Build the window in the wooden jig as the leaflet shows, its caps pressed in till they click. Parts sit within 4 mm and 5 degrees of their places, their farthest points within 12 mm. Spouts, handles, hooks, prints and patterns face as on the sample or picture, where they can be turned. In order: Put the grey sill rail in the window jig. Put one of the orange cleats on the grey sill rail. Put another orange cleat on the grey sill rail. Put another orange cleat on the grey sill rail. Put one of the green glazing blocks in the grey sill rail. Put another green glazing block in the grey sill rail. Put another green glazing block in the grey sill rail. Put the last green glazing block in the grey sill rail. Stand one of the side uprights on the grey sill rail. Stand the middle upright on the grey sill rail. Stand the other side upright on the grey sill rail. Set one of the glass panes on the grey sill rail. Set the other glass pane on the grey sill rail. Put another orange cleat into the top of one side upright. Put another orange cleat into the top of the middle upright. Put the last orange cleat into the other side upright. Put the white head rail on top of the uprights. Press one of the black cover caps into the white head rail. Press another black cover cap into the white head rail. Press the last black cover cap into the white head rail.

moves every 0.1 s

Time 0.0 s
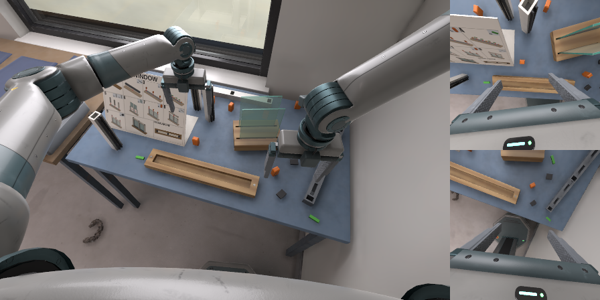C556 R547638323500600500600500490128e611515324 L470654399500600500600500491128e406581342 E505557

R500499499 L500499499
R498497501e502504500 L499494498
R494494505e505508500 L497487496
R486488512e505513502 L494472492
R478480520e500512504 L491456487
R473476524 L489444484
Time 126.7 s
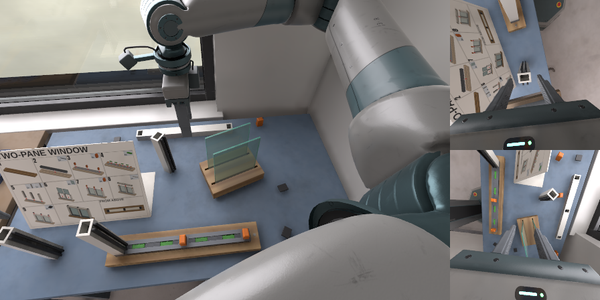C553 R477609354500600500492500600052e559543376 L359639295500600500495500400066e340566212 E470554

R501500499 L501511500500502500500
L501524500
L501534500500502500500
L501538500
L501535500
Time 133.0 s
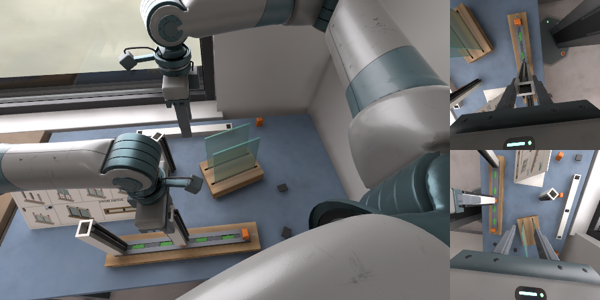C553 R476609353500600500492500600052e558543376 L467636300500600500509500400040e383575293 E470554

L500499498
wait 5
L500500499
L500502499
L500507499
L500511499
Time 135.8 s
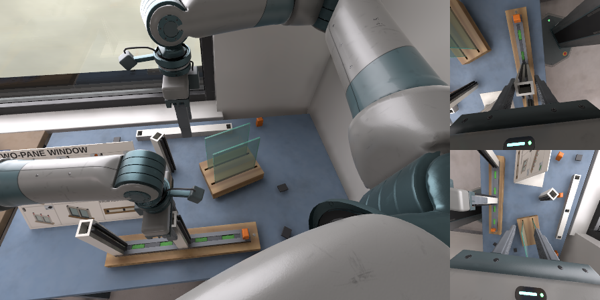C553 R476609353500600500492500600052e558543376 L467647300500600500509500400052e383582290 E470554

hold
L500493499
L500486499
L500477498
L500472498
L500469498
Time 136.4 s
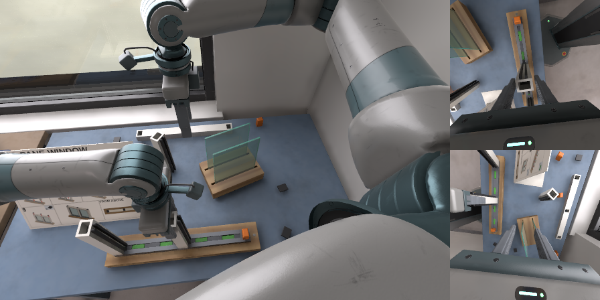C553 R476609353500600500492500600052e558543376 L467641300500600500509500400052e383578291 E470554

L499467499
L493461501
L485455504
L471450508
L459449511
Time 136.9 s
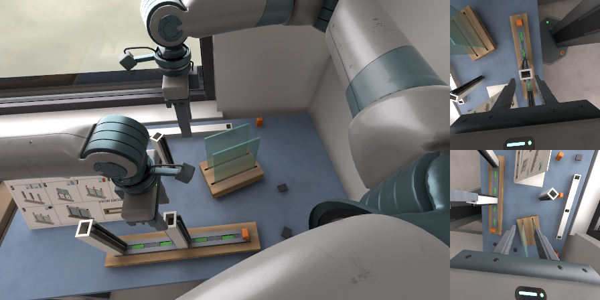C553 R476609353500600500492500600052e558543376 L463626301500600500509500400052e379567292 E470554

L454453512
L457460511
L467470509
L477479506
L486486504
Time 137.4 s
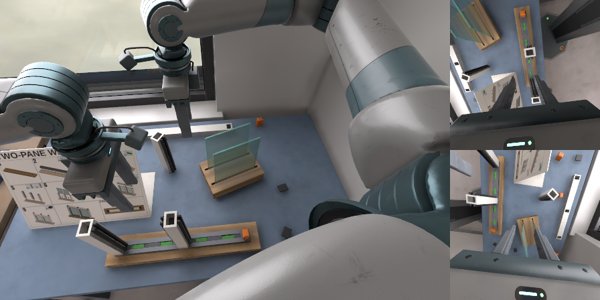C553 R476609353500600500492500600052e558543376 L448611306501600500509500400052e368555283 E470554

L492492502
L495495501500500501500
hold
hold
hold
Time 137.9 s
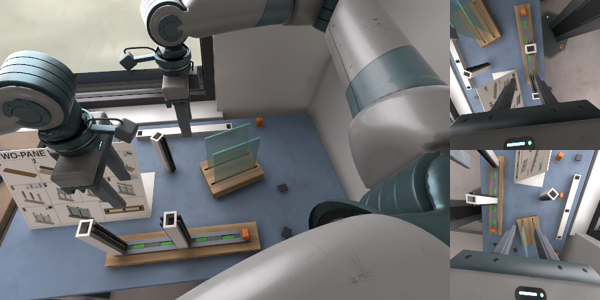C553 R476609353500600500492500600052e558543376 L446609307500600500509500400052e366553282 E470554

hold
B500501497
B499504490
B499510479
B498516467
B497521456
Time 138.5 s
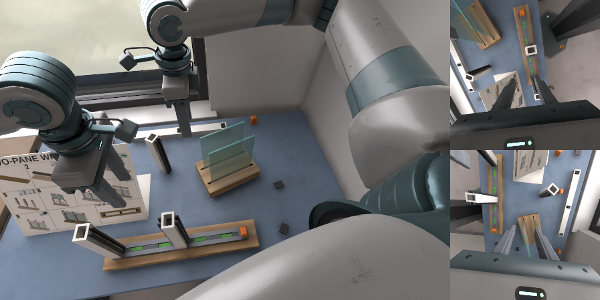C553 R476609353500600500492500600052e558543375 L446609307500600500509500400052e366553281 E470554

B497524446
B497528438
B497532431
B496535425
B497536420
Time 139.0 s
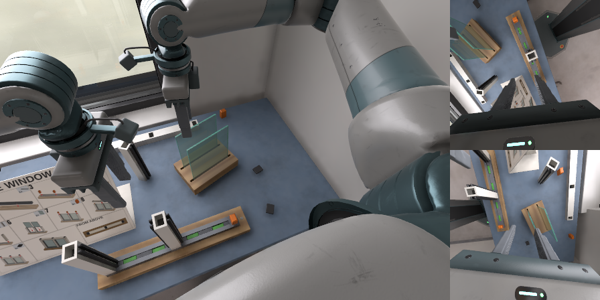C553 R476609353500600500492500600052e558543376 L446609307500600500509500400052e366553281 E470554

B497537418
B497538418
B496537419
B497536421
B497534426
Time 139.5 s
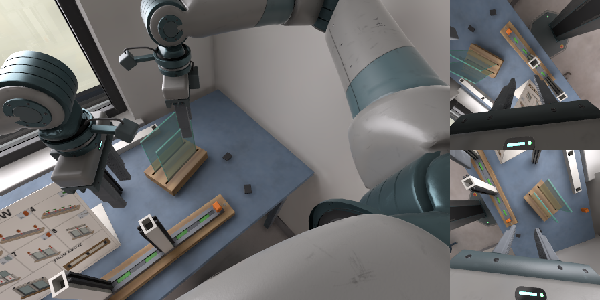C553 R476609354500600500492500600052e558543376 L446609307500600500509500400052e366553282 E470554

B497531432
B497527439
B497524448
B498519458
B498514469
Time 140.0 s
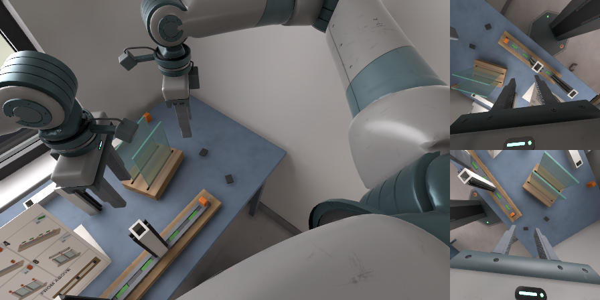C553 R476609354500600500492500600052e558543376 L446609307500600500509500400052e366553282 E470554

B499509480
hold
hold
hold
B500500499 E509500
